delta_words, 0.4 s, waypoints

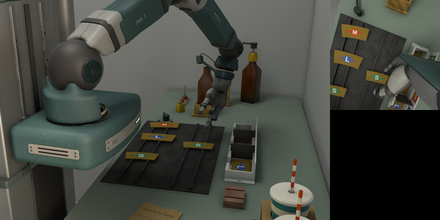R 127 439 1197, -51 55 -66, 31 83 46, 38, tips 15 11 125, 15 83 125, 6 43 74. Base. Camera 526, 0 33 95, 100 0 0

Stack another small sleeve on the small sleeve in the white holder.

R left 26 down 7 away 4 tipnear 16 cw 43 tipright 10 open 1t500500500i500500500m500500500 B500500500
